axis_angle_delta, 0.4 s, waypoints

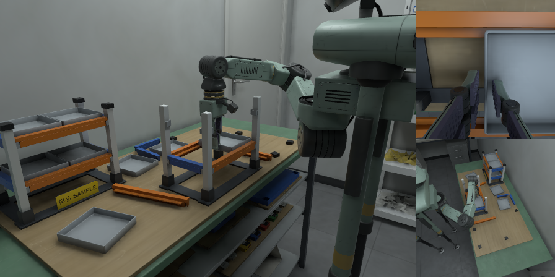R 552 46 138, 0 -1 -100, 0 -100 1, 17. Base. Camera 1 809 461, 57 -76 -31, -80 -60 -1

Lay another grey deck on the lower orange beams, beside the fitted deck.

position: 0.3 0.0 2.0
base: 0.0 0.0 0.0
